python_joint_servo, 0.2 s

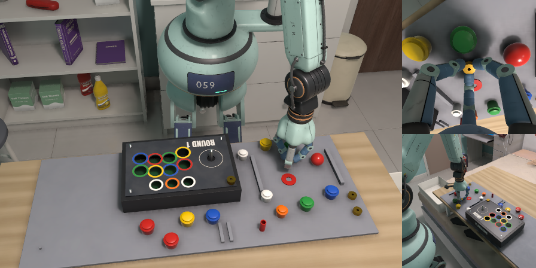R joints -25 37 117 -9 18 -5, 372 186 806, 1 1 -100, 79 62 1, 15, tips 0 -15 146, 13 7 146, -13 8 146. Torso joints 283. Base. Camera 1059 -87 1583, -71 4 -70, 5 100 1
arm.servo_j([-0.434, 0.649, 2.048, -0.165, 0.322, -0.079])
arm.gripper.move(0.015)
arm.move_thumb(0.000, -0.015, 0.146)
arm.move_index(0.013, 0.007, 0.146)
arm.move_middle(-0.013, 0.008, 0.146)
torso.move(0.283)
base.move(0.000, 0.000, 0.000)

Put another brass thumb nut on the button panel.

arm.servo_j([-0.419, 0.618, 2.075, -0.157, 0.325, -0.101])
arm.gripper.move(0.000)
arm.move_thumb(0.000, -0.008, 0.143)
arm.move_index(0.002, 0.002, 0.141)
arm.move_middle(-0.003, 0.002, 0.141)
